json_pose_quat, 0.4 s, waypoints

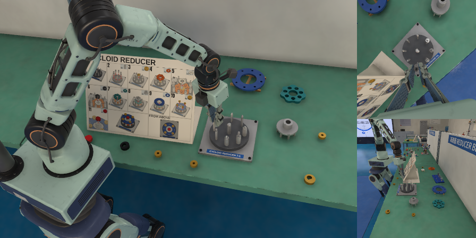R 396 -313 141, 16 -5 -99, -30 -95 0, 14. Base. Camera -341 -643 1024, 57 37 -74, 47 -88 -8
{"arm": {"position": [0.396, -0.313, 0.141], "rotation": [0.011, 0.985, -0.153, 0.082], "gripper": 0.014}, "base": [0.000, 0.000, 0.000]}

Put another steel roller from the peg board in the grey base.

{"arm": {"position": [0.394, -0.314, 0.119], "rotation": [0.012, 0.985, -0.153, 0.079], "gripper": 0.000}}
